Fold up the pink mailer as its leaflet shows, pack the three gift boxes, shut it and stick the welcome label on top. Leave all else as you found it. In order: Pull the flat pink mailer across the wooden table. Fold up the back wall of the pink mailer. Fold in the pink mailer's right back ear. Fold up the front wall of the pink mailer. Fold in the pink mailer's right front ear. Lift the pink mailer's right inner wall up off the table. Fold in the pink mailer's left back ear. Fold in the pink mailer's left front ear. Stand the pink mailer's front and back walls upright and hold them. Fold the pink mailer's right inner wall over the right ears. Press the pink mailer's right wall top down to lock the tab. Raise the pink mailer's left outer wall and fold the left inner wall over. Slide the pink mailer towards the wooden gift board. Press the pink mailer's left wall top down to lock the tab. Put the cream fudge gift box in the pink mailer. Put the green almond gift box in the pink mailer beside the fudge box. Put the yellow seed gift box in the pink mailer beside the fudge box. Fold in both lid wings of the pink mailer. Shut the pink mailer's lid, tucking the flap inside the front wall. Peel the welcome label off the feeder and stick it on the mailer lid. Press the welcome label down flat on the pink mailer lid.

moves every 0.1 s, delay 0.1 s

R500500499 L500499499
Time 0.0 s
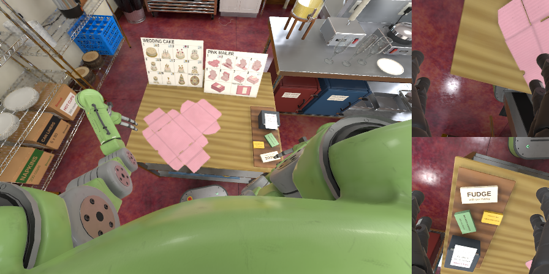C566 R604667297500600500402500482126t518426647i518574647m482574647r482426647e544624254 L381678346500600500598500518126t518574647i518426647m482426647r482574647e421626281

B498504496
B494514485
B488529469
B482542455
B477552444
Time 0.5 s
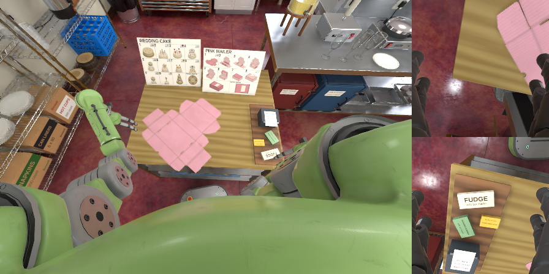C566 R604667295500600499402500482126t518426647i518574647m482574647r482426647e543624250 L381679344500600499598500518126t518574647i518426647m482426647r482574647e421627277

B478556441
L510487483 B480553446
L509491491 B481543455
L502500508 B486531466
B493521477
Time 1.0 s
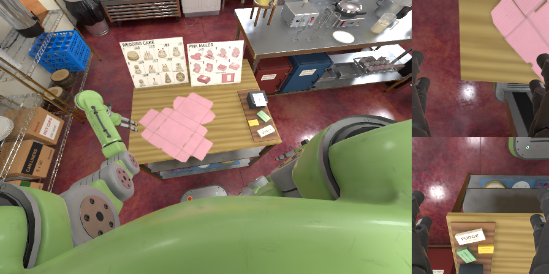C565 R604666299499600502402500483126t518426647i518574647m482574647r482426647e543625264 L381675348499600502598500518126t518574647i518426647m482426647r482574647e422629287

B500509490
R498502511 L497508511
hold
L506493491
hold
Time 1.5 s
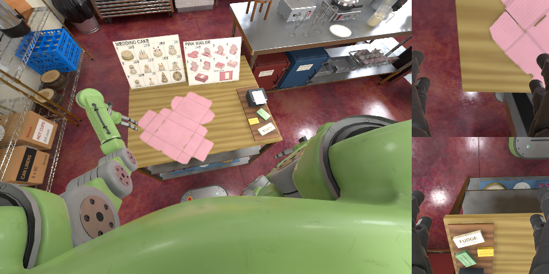C566 R605667296500600499402500482126t518426647i518574647m482574647r482426647e545624250 L382679345500600499598500518126t518574647i518426647m482426647r482574647e422626278

hold
hold
hold
hold
hold
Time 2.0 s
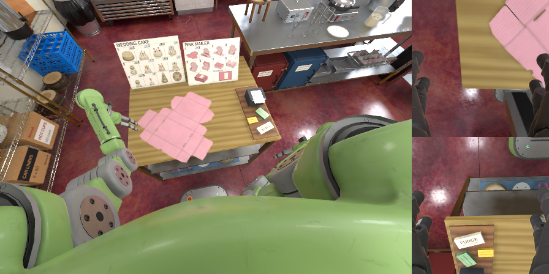C566 R604667298500600500402500482126t518426647i518574647m482574647r482426647e544624254 L381679347500600500598500518126t518574647i518426647m482426647r482574647e421626282

hold
L504498500501501500500
L507501508504504498500
L511504519507508496500
L516506530510512494500
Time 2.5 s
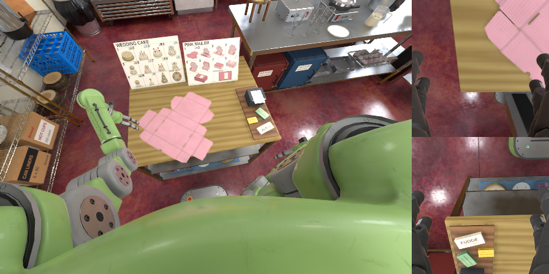C566 R604667297500600500402500482126t518426647i518574647m482574647r482426647e543624254 L383679350502600503599497514126t518574647i518426647m482426647r482574647e420626282

L522506539513515493500
L527505546517517494500
L529502551520519495500
L529499553523520497500
L528495554525519499500e503486512
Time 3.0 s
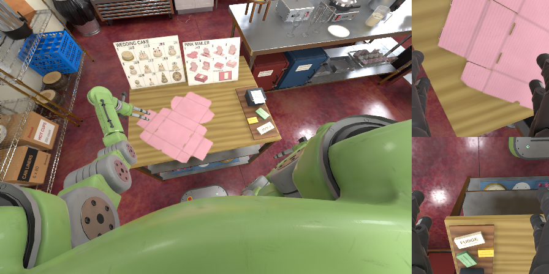C566 R604667297500600500402500482126t518426647i518574647m482574647r482426647e544624253 L395682370516596524598487485126t518574647i518426647m482426647r482574647e421622287

L525493554527517502500e504484512
L521490552527515506500e505485511
L517490547525513509500e505487510
L513488541524510511500e506485509
L508488533522507513500e506484507
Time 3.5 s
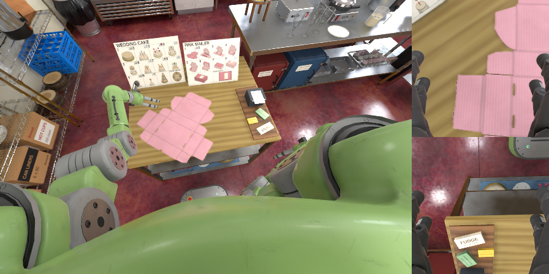C566 R604668297500600500402500482126t518426647i518574647m482574647r482426647e544624253 L408678402523577560587511452126t518574647i518426647m482426647r482574647e423616294

L504489525518504513500e506482506
L501490519515502513500e505480506
L501492513512501512500e505479505
L501494507509500509500e504479503
L500495502506499506500e503478502
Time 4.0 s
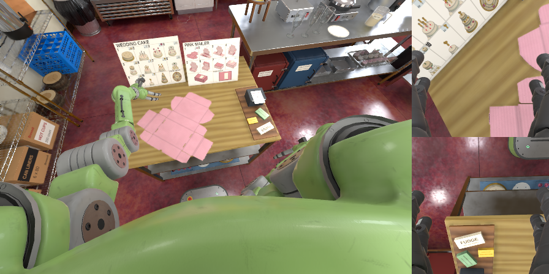C566 R604668297500600500402500482126t518426647i518574647m482574647r482426647e543624254 L409673415515563576578540452126t518574647i518426647m482426647r482574647e425613297

L500496498504498504500e502479502
Le502479501
Le501478502
L502498495e501477502
R500497499 L500499499500500500500
hold
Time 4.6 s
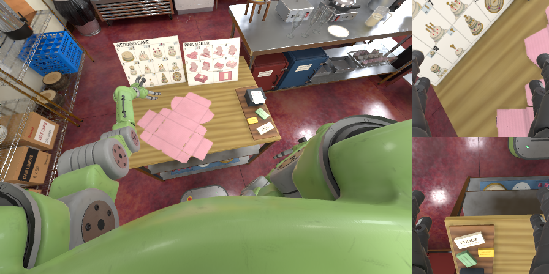C566 R604668297500600500402500482126t518426647i518574647m482574647r482426647e543624254 L408673417512561578576545453126t518574647i518426647m482426647r482574647e426614297

R500499500t500501500i500499500m500499500r500501500 Lt500499500i500501500m500501500r500499500
R498503519501501503500t500505500i500495500m500495500r500505500 L500498498t500495500i500505500m500505500r500495500
R495506546503503507500 L500496499499501500500i500505500m500505500r500495500
R487508561503505510500t500504500i500496500m500496500r500504500 Lt500496500i500505500m500505500r500495500
R477508563503507511500t500503500i500496500m500496500r500504500 L501497499500500500500t500497500i500504500m500504500r500496500
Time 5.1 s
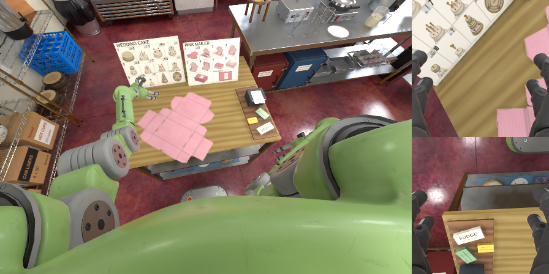C566 R603668307495600502401496484123t518431647i518569647m482569647r482431647e549623258 L408672417513561578576545452123t518570647i518431647m482431647r482569647e426613298

R464507557502509512500t500503500i500496500m500496500r500504500 L502499497t500497500i500504500m500504500r500496500
R455506549500511513500t500503500i500496500m500496500r500504500 L501498496501499500500t500497500i500504500m500504500r500496500e502508495
R446506540498512514500t500503500i500496500m500496500r500504500 Lt500497500i500504500m500504500r500496500e501506497
R441506532497513515500t500503500i500496500m500496500r500504500 Lt500497500i500504500m500504500r500496500
R437506525495515515500t500503500i500497500m500497500r500504500 Lt500497500i500504500m500504500r500496500
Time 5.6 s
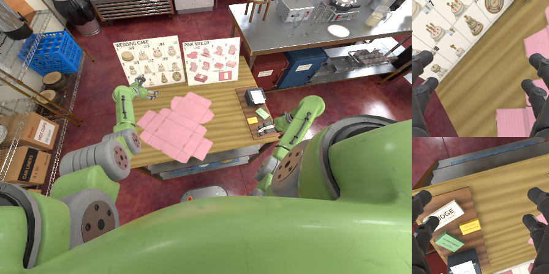C566 R582673335474596504404474501111t518436647i518563647m482563647r482437647e555619269 L408671416512561578576545453111t518564647i518437647m482437647r482563647e426615295

R435507520492516515500t500503500i500496500m500496500r500504500 Lt500497500i500504500m500504500r500496500
R433506515490516514500t500503500r500504500 Lt500497500i500504500m500504500r500496500
R432504511489517514500t500503500i500496500m500496500r500504500 Lt500497500i500504500m500504500r500496500
R431503507487518513500t500503500i500496500m500496500r500504500 Lt500497500i500504500m500504500r500496500
R431501506486518512500t500503500r500504500 Lt500496500i500504500m500504500r500496500
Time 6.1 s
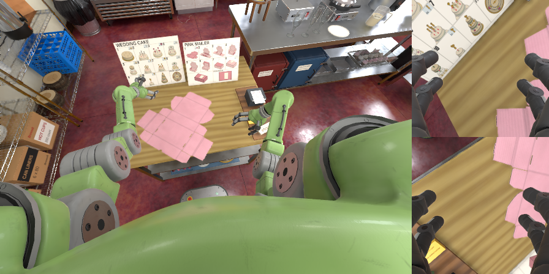C566 R551675346453588500416455530102t518440647i518558647m482558647r482443647e552616273 L409671416512561578576545453101t518560647i518443647m482443647r482557647e426615296

R431498507485518511500t500503500i500496500m500496500r500504500 Lt500496500i500504500m500504500r500496500
R432495509484518509500t500504500i500496500m500496500r500504500e490500511 Lt500496500i500504500m500504500r500496500
R433492512484518508500t500504500i500496500m500496500r500504500e489499514 Lt500497500i500504500m500504500r500496500
R434489515486517507500t500504500i500496500m500496500r500504500e487497517 Lt500497500i500504500m500504500r500496500
R453490512490511505500t500503500i500496500m500496500r500504500e490496514 Lt500496500i500505500m500505500r500495500
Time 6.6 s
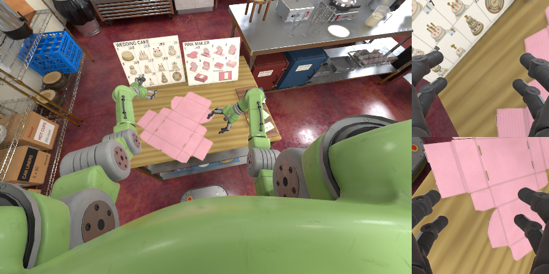C566 R511674352436577495443457570090t518446647i518552647m482552647r482449647e546615278 L409671416512561578576545453088t518553647i518449647m482449647r482551647e427615296

R480495504496505502500t500503500i500496500m500496500r500504500e496499507 Lt500496500i500505500m500505500r500495500
Rt500503500i500496500m500496500r500504500 Lt500496500i500505500m500505500r500495500
Rt500504500i500496500m500496500r500504500 Lt500497500i500505500m500505500r500495500
Rt500504500i500496500m500496500r500504500 Lt500497500i500505500m500505500r500495500
Rt500504500i500496500m500496500r500505500 Lt500496500i500505500m500505500r500495500
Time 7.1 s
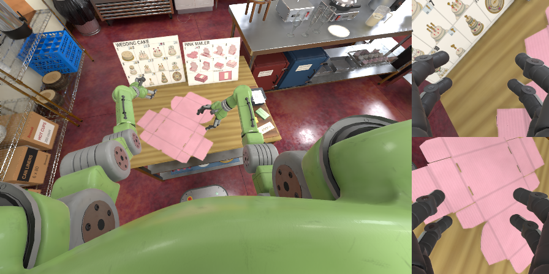C566 R499672355433574495452462579080t518451647i518547647m482547647r482454647e544614281 L409671416512561578576545453077t518548647i518455647m482455647r482545647e427616295

Rt500503500i500495500m500495500r500505500 Lt500496500i500505500m500505500r500495500
R501501499t500503500i500495500m500495500r500505500 L501500497t500496500i500505500m500505500r500495500
R501502498t500504500i500495500m500495500r500505500 Lt500495500i500505500m500505500r500495500
Rt500504500i500495500m500495500r500505500 Lt500495500i500505500m500505500r500495500
Rt500505500i500495500m500495500r500505500 Lt500495500i500505500m500505500r500495500
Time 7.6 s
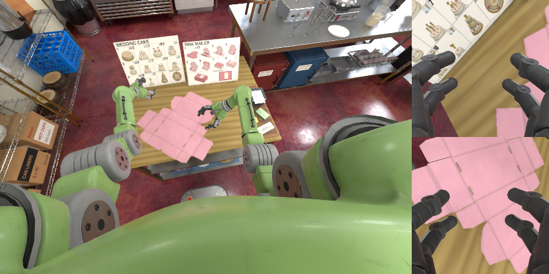C566 R499672355433574495452461579066t518457647i518539647m482539647r482462647e544614281 L409671415512561578576545453062t518542647i518463647m482463647r482537647e427616295

Rt500505500i500495500m500495500r500505500 Lt500495500i500505500m500505500r500495500
Rt500505500i500495500m500495500r500505500 Lt500495500i500505500m500505500r500495500
Rt500505500i500495500m500495500r500506500 L501500499t500495500i500505500m500505500r500495500
R500504499t500505500i500494500m500494500r500506500 L501504499t500495500i500505500m500505500r500495500e499501502
R500511499t500505500i500494500m500494500r500506500e500512502 L500510499t500494500i500506500m500506500r500494500e500509501
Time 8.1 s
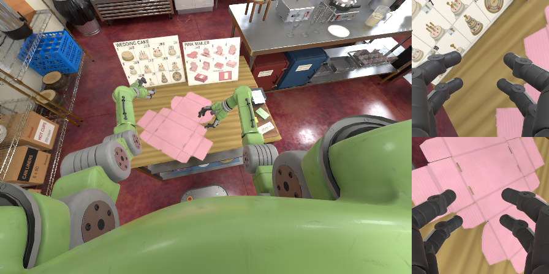C566 R499672355433574496452461579052t518465647i518532647m482532647r482469647e544614281 L409672415512561578576545453047t518534647i518471647m482471647r482529647e427616295

R501517499t500506500i500494500m500494500r500506500e500520502 L500517498t500494500i500506500m500506500r500494500e499518502
R501522499t500506500i500494500m500494500r500506500e500524502 L500522499t500494500i500506500m500506500r500494500e499523502
R500527499t500506500i500494500m500494500r500506500e500526502 L501526499t500494500i500506500m500506500r500494500e499522503
R500529499t500506500i500494500m500494500r500506500e500526503 L501528498t500494500i500506500m500506500r500494500e499519504
R500525499t500506500i500494500m500494500r500506500e500523502 L501524498t500494500i500506500m500506500r500494500e499518503
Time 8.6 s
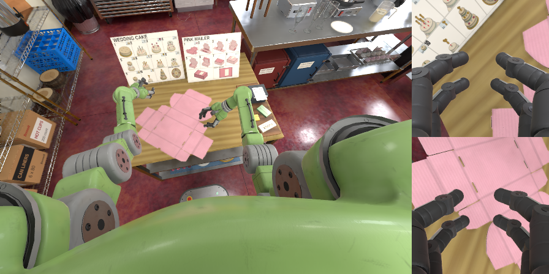C566 R499673355433574495452461579033t518474647i518523647m482523647r482478647e544615281 L409673415512561578576545453029t518524647i518479647m482479647r482521647e427616295

R501521499t500506500i500494500m500494500r500506500e500521502 L500520499t500494500i500506500m500506500r500494500e499518502
R501520499t500506500i500494500m500494500r500506500e500521502 L501519499t500494500i500506500m500506500r500494500e499520502
R501521499t500506500i500494500m500494500r500506500e500522502 L501520498t500494500i500506500m500506500r500494500e499521502
R500520499t500506500i500494500m500494500r500506500e500522502 L501520498t500494500i500506500m500506500r500494500e499520502
R500520499t500506500i500494500m500494500r500506500e500521502 L500520499t500494500i500506500m500506500r500494500e499519502
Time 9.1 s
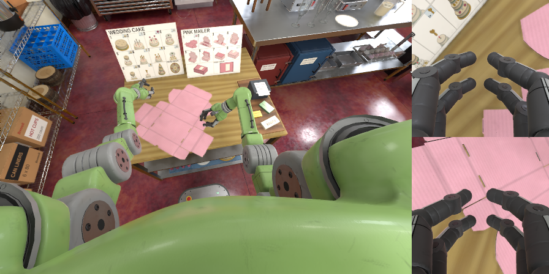C566 R499675355433574495452461579015t518484647i518514647m482514647r482487647e544616281 L409674415512561578576545453010t518514647i518488647m482488647r482512647e427616296

R500521499t500506500i500494500m500494500r500506500e500522502 L500520499t500494500i500506500m500506500r500494500e499520502
R500521499t500506499i500494499m500494499r500505499e500522502 L501520499t500494500e499521501
R500518499t500506499i500495499m500495499e500521502 L501518498t500497499i500504498m500505498r500495498e500522501
R501515499t500505498i500492497m500492497r500509497e500520501 L501514498t500490495i500515492m500516492r500484492e500522500
R501509499t500512494i500480490m500480490r500521490e500513501 L500508499t500496498i500507497m500508497r500492497e500514500
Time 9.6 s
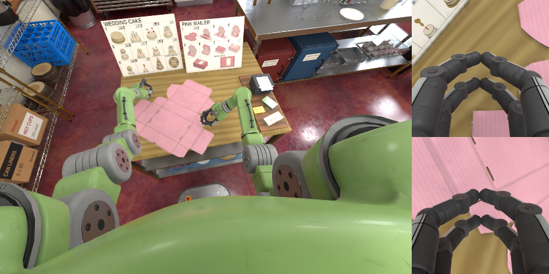C566 R499674355433574495452461579000t518493647i518507647m482507647r482494647e544615281 L409673415512561578576545453000t518507647i518494647m482493648r482507648e427616295

Rt500505497i500490495m500490495r500511495 Lt500496498m500507497r500493497
Rt500502499i500495498m500494497r500506497
Ri500496498m500495497r500505497 L501499498m500507497r500493497
Lt500497498m500506497r500494497
R500500499i500496498
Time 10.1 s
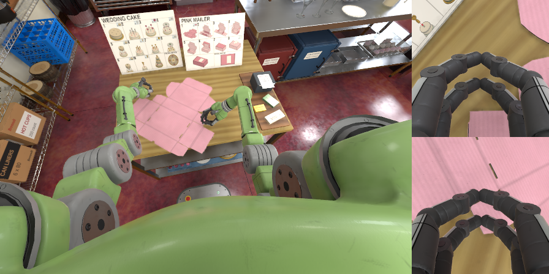C566 R499673355433574496452461579000t518493646i518505646m482507646r482495646e544615281 L409672415512561578576545453000t518507647i518495647m482494647r482506647e427617295

Rt500502499m500495498r500505498
hold
Ri500496498
Li500505497
Lm500505497r500495497
Le499493503
Rr500504498 Li500505498e500498501
Lt500497499m500505498e499501501
Li500504498e497477507
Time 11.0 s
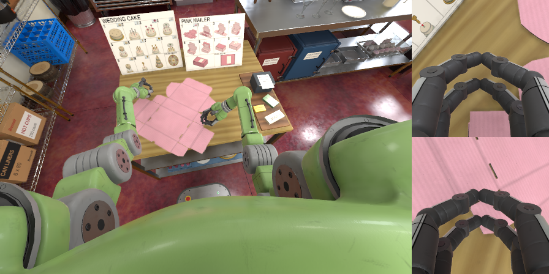C566 R499673355433574496452461579000t518492646i518505646m482507646r482495647e544615281 L409672415512561578576545453000t518507646i518495646m482494646r482506646e427616295

Rm500496498 Le496466511
Le495458513
Lr500496498e494454514
Le494454515
Lm500504498e494454515
Lt500498498e494454515
Le494454515
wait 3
Rm500496498
hold
Ri500497498r500503498
Lr500496498
hold
hold
R502507497500499500500 L503507495501502500500
R503515495500498500500t500502499 L505514491501504501500
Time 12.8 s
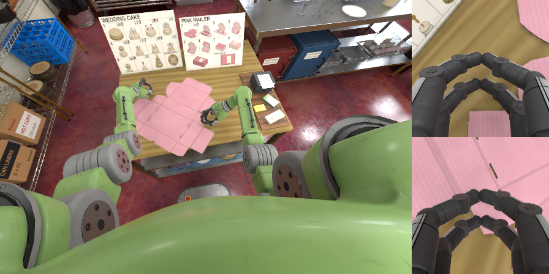C566 R499673355433574495452461579000t518493646i518506646m482507646r482494646e544615281 L409672415512561578576545453000t518508646i518495646m482494646r482506646e427617295

R499518494 L505518488
R493515496 L504516488
R491509497 L504511488m500503498
R492502497 L502502489
L498499485499502500500r500497498
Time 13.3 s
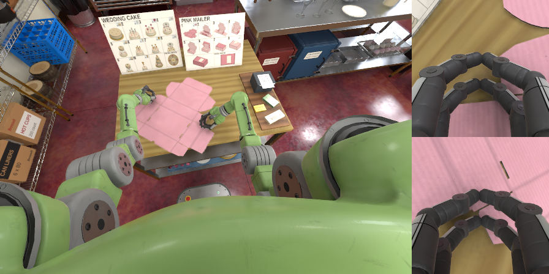C566 R497680353433574494451462578000t518493646i518506646m482507646r482494646e543618281 L411680410514560578574546451000t518508646i518495646m482493646r482506646e428620291

R500499499 L493499479499506500500
R503499500 L489499469498509500500i500503499
R503499500500499500500 L487499460497512501500r500497499
R503499500 L488499455497513501500
R503500499m500497499 L490499454497514501500
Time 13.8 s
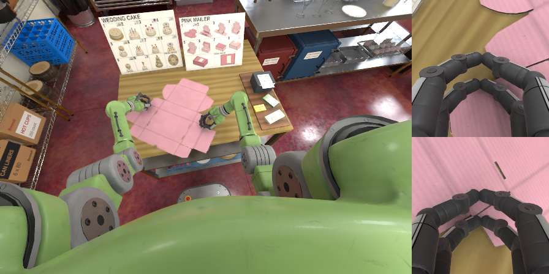C566 R497680353433574494450462578000t518493646i518506646m482507646r482494646e543618281 L407680397523563574567545441000t518508646i518495646m482493646r482506645e426627282

R503500498500499500500 L493499454496514501500
Ri500496499 L495499454496514501500t500503501i500498501m500496501r500504501
R502499498500498501500 L496499454497515502500t500500501m500498501r500502501
R502500497 L496500454497515502500
R502500496500498500500 L498500454496515502500t500498500i500501500m500501500r500500501
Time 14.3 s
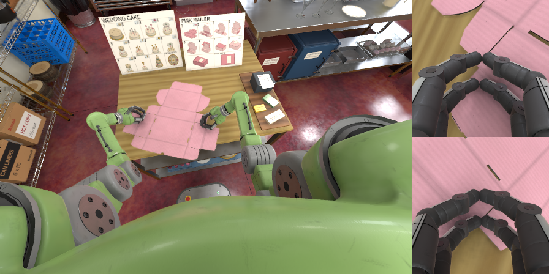C566 R498680353433573492449461577000t518493646i518506646m482507646r482494646e544617282 L403680370539568561547543422000t518509646i518493647m482491646r482507646e424633270

R502499495500498500500 L500500453496515502500t500497500i500501500m500502500
R502499494500498501500 L502500454497516502500t500495497i500509496m500507496r500495497
R503499494500498501500 L503500454497516502500t500483490i500526484m500524485r500478486
R503500493500497501500 L505500455498515501500t500480488i500531480m500528482r500473482
R503500493 L506500456499514500500t500488493i500520488m500518490r500483490
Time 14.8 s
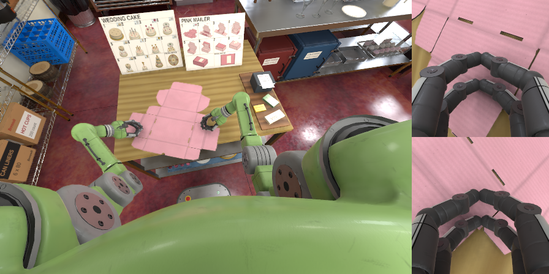C566 R499680350432573490446461575000t518493646i518506646m482507646r482494646e544617281 L403680345551573545522540411000t518506645i518495646m482494644r482504644e425636262

R502500493500498500500 L506500464500511499500t500495497i500510495m500507497r500494497
R502498495500498500500 L504498474500508498500t500501499i500502499m500499500r500501500
R504493501 L499492489i500501499r500501500
R507486507 L493486500
R505480506 L494481504t500499500
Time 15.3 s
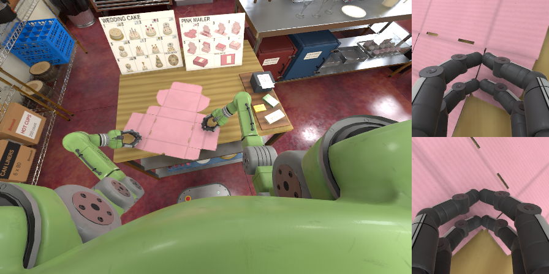C566 R500679349432573488444461573000t518493646i518506646m482507646r482494646e544617281 L404679332558572538510540409000t518508645i518495646m482492645r482506645e426638257

R502479502 L498478501500499499500
R501486499 L500478495498492495500t500507501i500493501m500493501r500508501
L500480489496485491500t500521502i500477503m500478503r500523503
L499480487495481488500t500529501i500468502m500470502r500531502
L500482489496482489500t500522500i500473500m500476500
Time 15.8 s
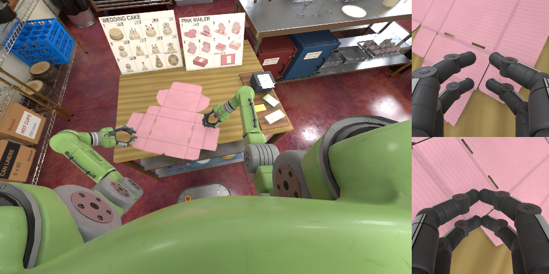C566 R501672350432573488444461573000t518493646i518506646m482507646r482494646e545614282 L403668330558569544527534410025t518523647i518481648m482479647r482521647e425638256

L500489493497489493500i500485498
L500496497499496497500
Li500499500m500499500
hold
R500499499 Lt500499500r500499500
